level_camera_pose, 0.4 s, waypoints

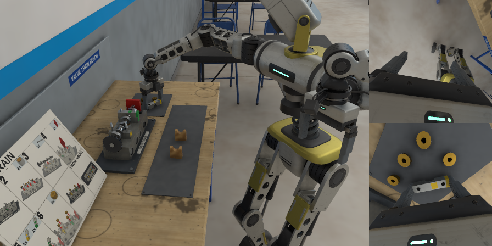R -176 723 1442, 0 100 1, 68 0 73, 83. L 308 453 654, 0 100 0, -46 0 89, 110. Base. Camera 745, -2 50 86, 100 4 0
R456681610500600501568500573083 L577613413500600500454500589110 B500500500

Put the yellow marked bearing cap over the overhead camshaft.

R456658608500600500568500573070
